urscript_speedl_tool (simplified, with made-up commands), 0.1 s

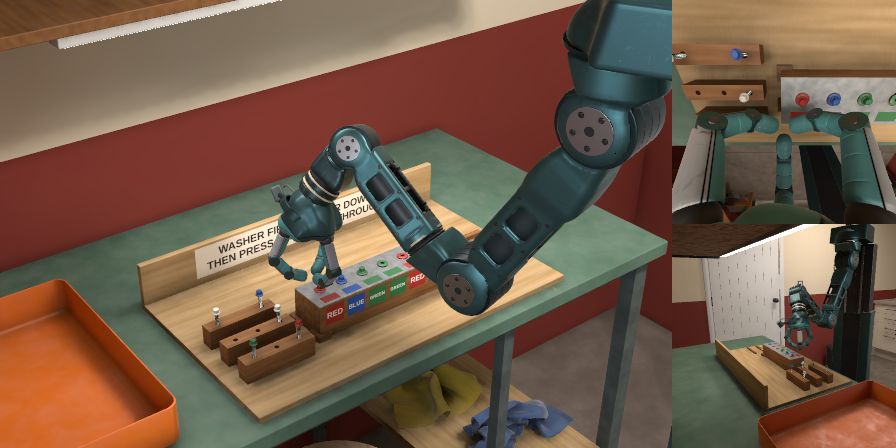R -48 872 1365, 0 100 0, 99 0 11, 14, tips 0 -16 136, 13 8 136, -13 8 135. Base. Camera 987, -1 49 87, 100 1 0

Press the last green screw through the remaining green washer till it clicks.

speedl(in_tool([-0.140, -0.159, -0.002, -0.01, -0.03, -0.41]), a=5)
rq_move(227)
set_thumb([0.000, 0.000, 0.000])
set_index([0.000, 0.000, 0.000])
set_middle([0.000, 0.000, 0.000])
set_base([0.000, 0.000, 0.00])
